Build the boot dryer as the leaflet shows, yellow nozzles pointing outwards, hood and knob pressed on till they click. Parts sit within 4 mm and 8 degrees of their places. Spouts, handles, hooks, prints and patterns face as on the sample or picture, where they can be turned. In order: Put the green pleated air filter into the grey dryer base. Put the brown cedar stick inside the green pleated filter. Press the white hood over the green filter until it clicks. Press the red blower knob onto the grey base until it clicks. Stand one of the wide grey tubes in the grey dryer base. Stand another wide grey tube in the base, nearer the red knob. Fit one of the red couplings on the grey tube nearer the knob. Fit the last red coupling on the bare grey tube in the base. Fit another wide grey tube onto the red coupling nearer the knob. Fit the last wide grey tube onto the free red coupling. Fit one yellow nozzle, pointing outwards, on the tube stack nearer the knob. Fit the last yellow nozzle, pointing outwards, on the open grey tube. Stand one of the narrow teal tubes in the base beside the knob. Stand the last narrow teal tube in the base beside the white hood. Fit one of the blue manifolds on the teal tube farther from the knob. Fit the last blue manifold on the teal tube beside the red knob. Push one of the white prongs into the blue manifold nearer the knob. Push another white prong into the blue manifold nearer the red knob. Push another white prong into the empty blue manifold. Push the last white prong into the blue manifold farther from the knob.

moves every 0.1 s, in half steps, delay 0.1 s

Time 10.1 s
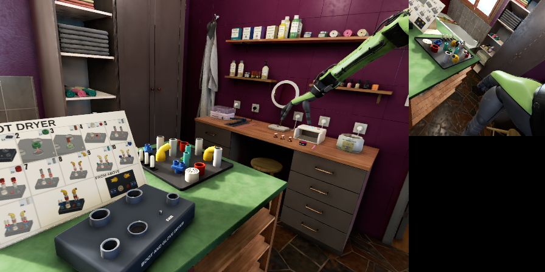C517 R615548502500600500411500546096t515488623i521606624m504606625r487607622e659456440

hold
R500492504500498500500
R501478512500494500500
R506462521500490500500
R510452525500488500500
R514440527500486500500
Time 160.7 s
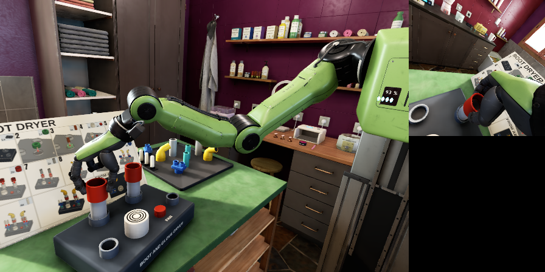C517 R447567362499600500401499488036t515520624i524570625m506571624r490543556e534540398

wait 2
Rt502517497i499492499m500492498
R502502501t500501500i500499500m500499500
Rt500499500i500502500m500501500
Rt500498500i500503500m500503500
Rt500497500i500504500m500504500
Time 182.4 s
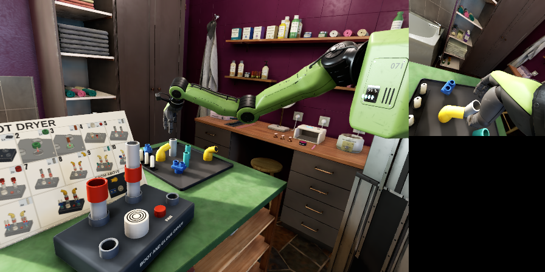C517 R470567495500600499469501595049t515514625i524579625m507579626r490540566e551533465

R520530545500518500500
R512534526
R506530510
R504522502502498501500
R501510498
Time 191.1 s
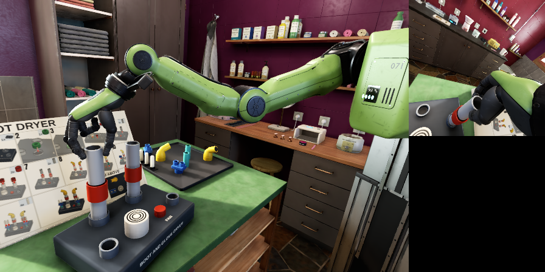C517 R447545362500600501407500463027t514524624i523566625m506567625r490543556e534518397

R502512501
R500514500t502527492i499488497m499485494
R500518500500500500500t502530490i499487496m499484493
R500520500t503533488i499486495m499482492
R500522500
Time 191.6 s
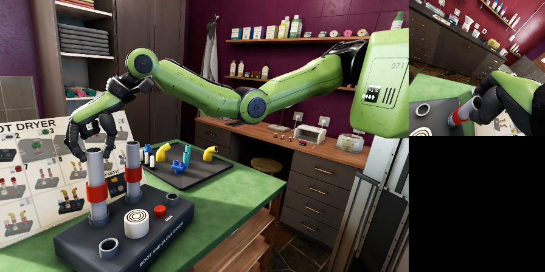C517 R447547362499600501407499463027t514524624i524566625m506566625r490543556e535519397

R500524500
R500526500t503532489
R500528500
R500530500
R500532500
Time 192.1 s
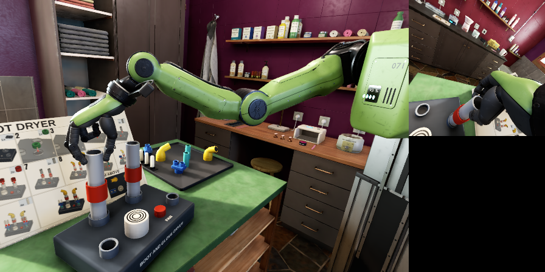C517 R447548362498600500407498463026t514524624i524565624m505566625r490543556e535520397

R502532501
R502532501
hold
R500520500
R500516500
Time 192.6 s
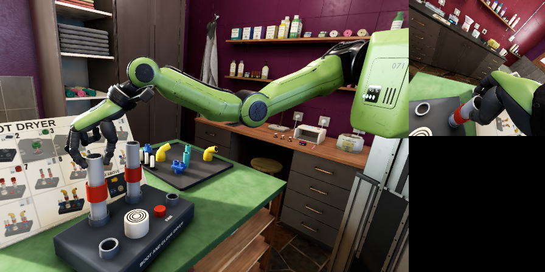C517 R447550362498600500407498463026t514524624i524565624m505566625r490543556e535521397

R500512500
R502508501
R502504501
R500502500
Rt504533488i497487496
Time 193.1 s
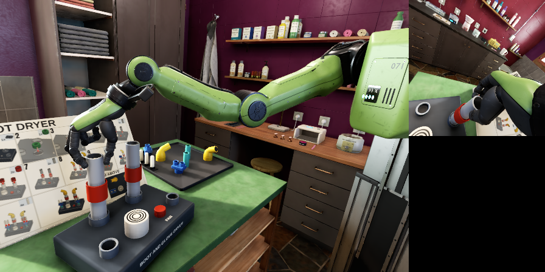C517 R447550362499600501407499463026t514524624i524565624m505566625r490543556e535521397

hold
hold
Rt502517496i499493498m501491497
R500500500t499500500i501500500m500499500
Rt500498500i501501500m500501500
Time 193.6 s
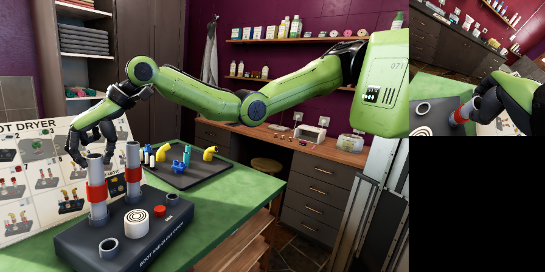C517 R447550362499600501407499463027t514524624i523565625m506566625r490543556e535521397

Rt500498500i500503500m499503500
Rt500497500i500504500m500504500
Rt500493499i500508500m500508500r500499502
Rt501495499m501507500r500499505
Rt501497500i500505501r500499505
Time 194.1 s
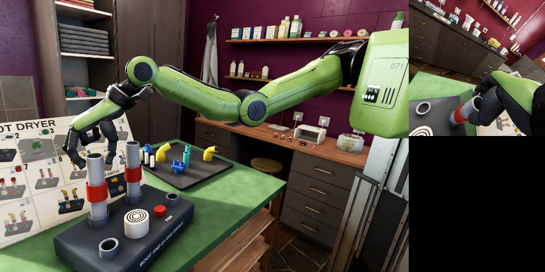C517 R447550362499600501407500463040t514517624i524572625m505573625r490542557e535521397

R500496500t501500500r500499505
R501476498t500501500i500502500r500499505
R501454503r500499504
R497444523500508500500t500501500r500499503
R491446551498516499500
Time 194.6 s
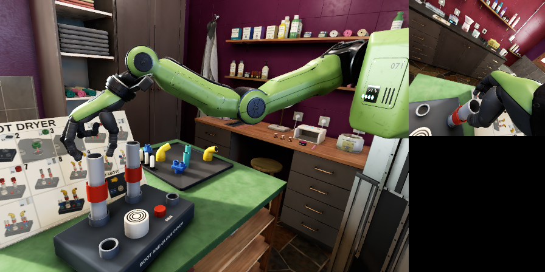C517 R447544362499600501407499463045t515516624i524576625m506576625r490541565e534519397

R487460581499522497500
R485474599499526497500
R489486608499530497500
R493490610498530499500
R495494611500530500500
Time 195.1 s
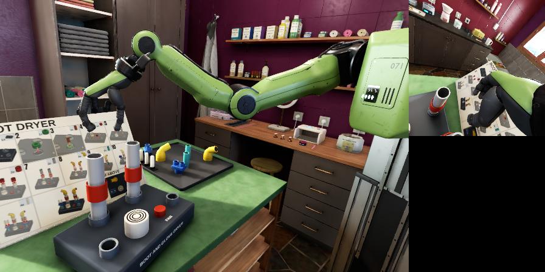C517 R444536385501600499401501485044t515517624i524577625m506576625r490540566e531518407

R496498612500530500500
R501500612501532498500
R505504612501532498500
R507504613500534500500
R510506612500534500500
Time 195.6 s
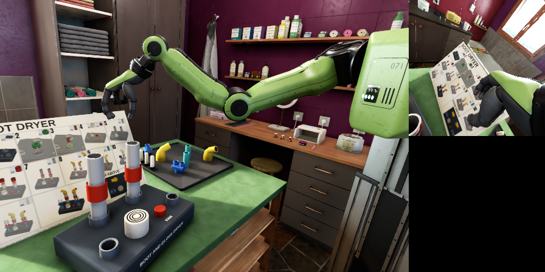C517 R444536415501600499401501514044t515517624i524577625m506576625r490540566e531522422

R512510611501534498500
R515514610501534498500
R518516609500536500500
R520516608502536501500
R523518607502536501500
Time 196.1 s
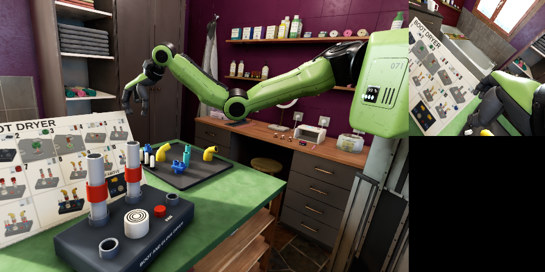C517 R448539443501600498411501545044t515517624i524577625m506576625r490540566e534525438

R526522606503536499500
R527524604501536498500
R528528603501536498500
R529534599502538501500
R532542594502536501500
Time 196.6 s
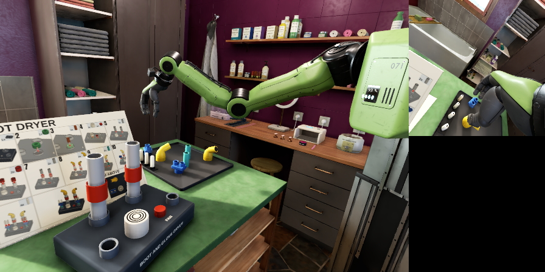C517 R455545471501600499430501571044t515517624i524577625m506576625r490540566e539526453

R529558581502532501500
R525572568502526501500
R516584541502514501500
R508586515
R504578502500498500500
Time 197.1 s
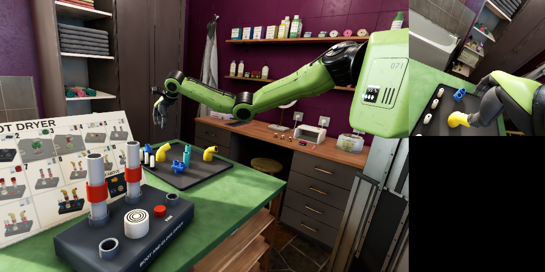C517 R460563488500600500448500585044t515517624i524577625m506576625r490540566e546530462

R503564499500496500500
R503546499500496500500
R501532498
R500516500500498500500
hold
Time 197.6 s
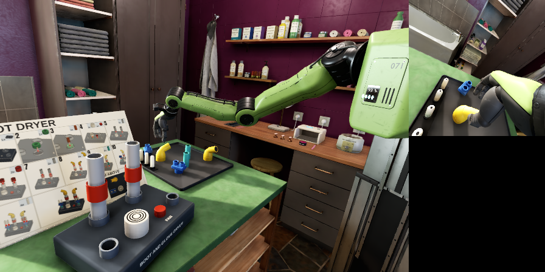C517 R461577488500600500446500584044t515517624i524577625m506576625r490540566e549535461

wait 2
Rt500499501i499501501
Rt500493501i499509502m500505501r500499505
Rt500483501i498515502m500515502r499502526
Rt500477499i498523499m499523501r497528551
Rt500479498i498520497m498523500r496556549
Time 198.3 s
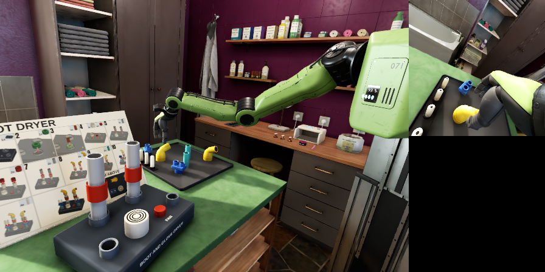C517 R461577488500600500445500584066t515506625i523589627m506586627r490539583e549535461

Rt500486498i499513497m498516498r498557529
Rr500537506
Rr501519498
Rm500501500r500510498
Rr500506499
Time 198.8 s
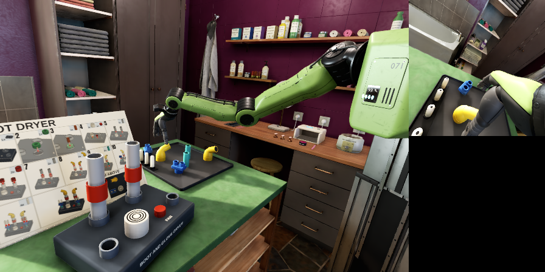C517 R461577488500600500445500584096t515488623i521605624m504606625r487603622e549535461

Rt500510501i500491501m500494500r500495500
Rt500517501i500484501m500488500r500488500
Ri500485501m500488500r500488500
Rt500513500i500487500m500488500r500489500
Rt500507500i500494500m500488500r500489500
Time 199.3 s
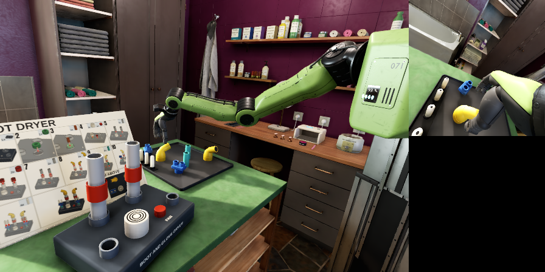C517 R461577488500600500445500584073t515504624i521590625m504594625r487594622e549535461

Ri500496500m500495500r500495500
Rt500502500m500495500r500495500
Rt500505500i500497500m500501500
Rt501509500i500495500m500499500
Rt500499500i499500500m500498500
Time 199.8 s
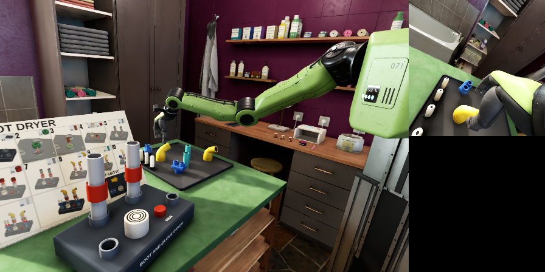C517 R461577488500600500445500584058t515512624i521583625m504586625r487585622e549535461

Rt500497500i500502500
hold
Rt500498500
R501506498
R500522500500498500500
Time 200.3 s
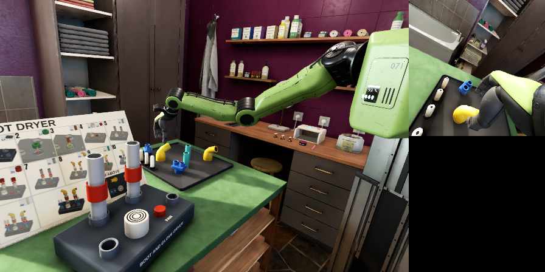C517 R461577488500600500445500584058t515510624i521584625m504584625r487584622e549535461

R500542500500496500500
R500558500500492500500
R500564500500490500500
R500560500500490500500
R500552500499492502500
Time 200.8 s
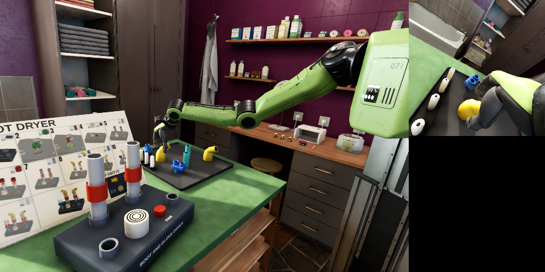C517 R461590488500600500440500580058t515510624i521584625m504584625r487584622e550538459

R500542500499492502500
R500532500500494500500
R500524500500494500500
R501516498
R501508498
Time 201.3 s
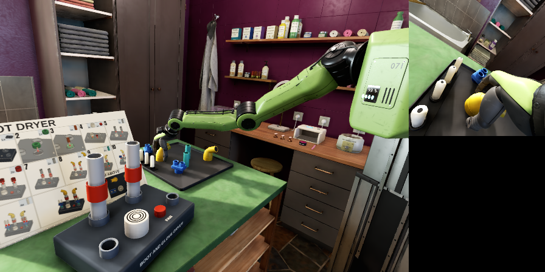C517 R461599488500600500436500576058t515510624i521584625m504584625r487584622e549539457

hold
hold
R500498500t500505500i500495500m500495500r500495500
hold
Rt500505500i500495500m500495500r500495500
Rt500504500i500495500m500495500r500495500
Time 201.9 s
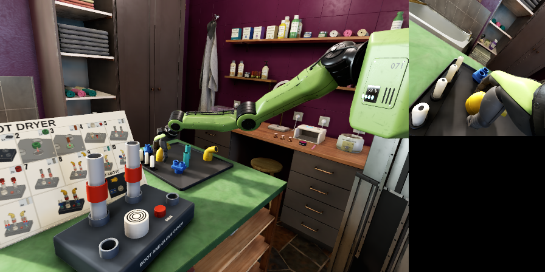C517 R461600488500600500435500576050t515514624i521580625m504579625r487580622e549539457

Rt500504500i500495500m500495500r500495500
Rt500504500i500495500m500495500r500495500
Rt500504500i500495500m500495500r500495500
Rt500504500i500495500m500495500r500494500
Rt500499500i499500500m500495500r500494500
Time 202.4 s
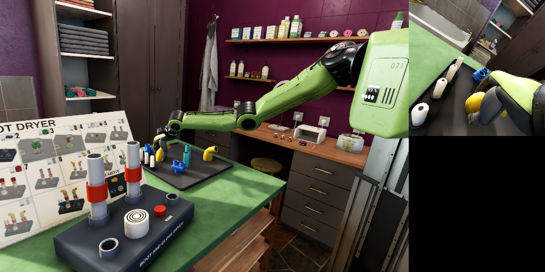C517 R461600488500600500435500576040t515518624i521573626m504572625r487573622e549539457

Rt500506499i500497499m500499499
Rt501520496i500490498m500496498
Rt503532491i500483496m500493497
R500496500t503533490i499482495m500491497
R500480500500504500500i499479495m501489497r500498500
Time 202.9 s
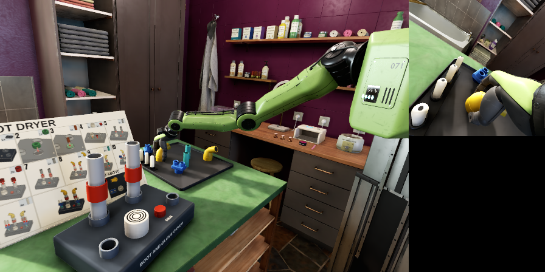C517 R461600488500600500436500576036t515521624i522573625m504572625r488567622e549539457

R498458499500508500500i499479494
R497436496500508500500
R495420493500508500500
R489406486
R486396480
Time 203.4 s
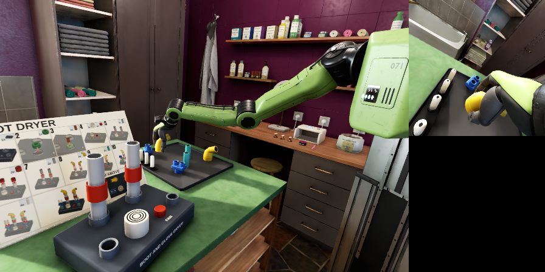C517 R460585487500600500441500580036t515521624i522573625m504571625r488566622e549538459

R487392476
R493394474501498498500
R498394472501496498500
R500394473500494500500
R501394471500492500500
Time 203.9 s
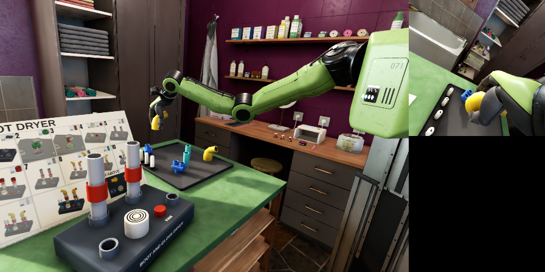C517 R458557480500600500439500579036t515521624i522573625m504571625r488566622e545531459

R504400473500492500500
R507416477500494500500
R506436483500494500500
R504464491
hold
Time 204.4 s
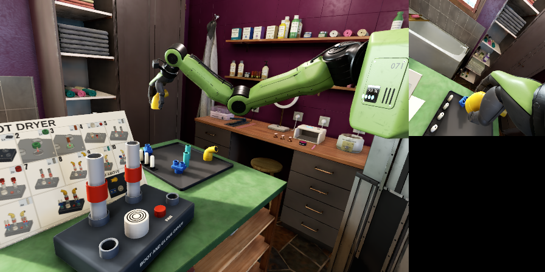C517 R459536475500600500434499575036t515521624i522573625m504571625r488566622e540524458

hold
hold
hold
B500500501
B497500508
B493500521
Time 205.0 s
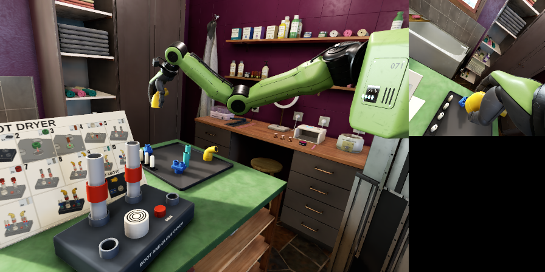C517 R459535475500600500434500575036t515521624i522573625m504571625r488566622e540524458

R502498496t504531490 B488500537
B484499550
R503498495500500500500 B480499561
B477499569
R501498498 B475498574
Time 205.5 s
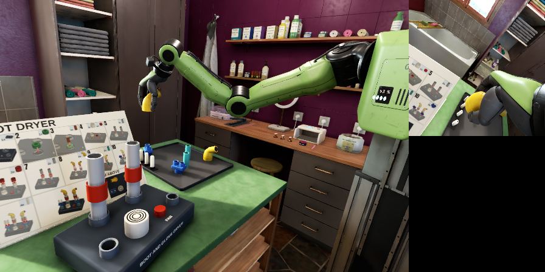C517 R454535450500600500424500565036t516521624i522573625m504571625r488566622e537524445

B475498576
B476498573
B477499567
B480499559
R499500502 B484499549
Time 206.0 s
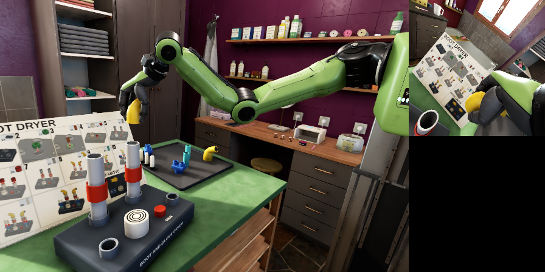C517 R456535404500600500410500543036t516521624i522573625m504571625r488566622e537524422

R499500502 B488499537
R497500501 B493500521
hold
R498500504
hold
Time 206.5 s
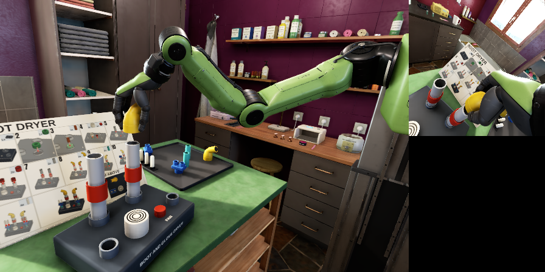C517 R461535386500600500405500532036t516521624i522573625m504571625r488566622e539524412

hold
hold
R502508501
R502520501502500501500
R502524501
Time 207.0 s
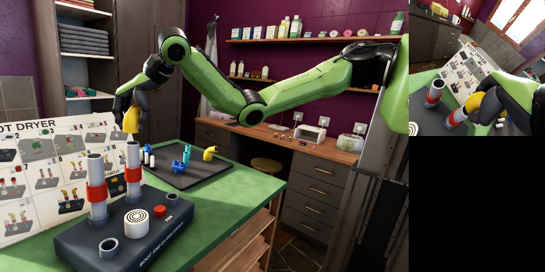C517 R461536387500600500405500532036t516521624i522573625m504571625r488566622e539524412

R500520500
R500516500
R502512501
R502506501
hold
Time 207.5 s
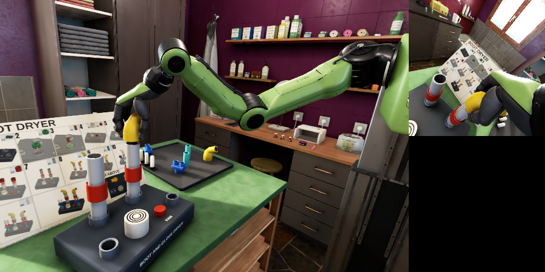C517 R461541387500600501405499533036t516521624i522573625m504571625r488566622e540527413

hold
R501500498
R501500498498502499500
R501500498
R502504501
R502508501
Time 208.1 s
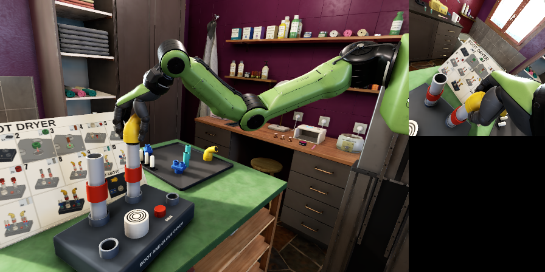C517 R461542387500600500406500533036t516521624i522573625m504571625r488566622e541527413

R500510500
R500512500500500500500
R503512499
R503510499
R500510500
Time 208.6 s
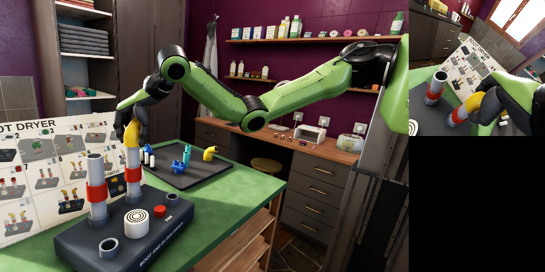C517 R461545387500600501406500534036t516521624i522573625m504571625r488566622e541528414

R500514500
R500514500
R500514500
R500514500
R500516500
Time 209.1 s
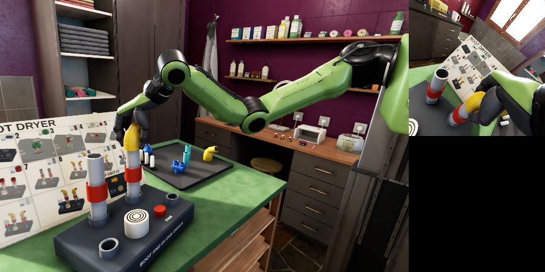C517 R461548387500600501406499534036t516521624i522573625m504571625r488566622e542529414

R500516500500500500500
R500516500
R500520500
R498524499
R498520499
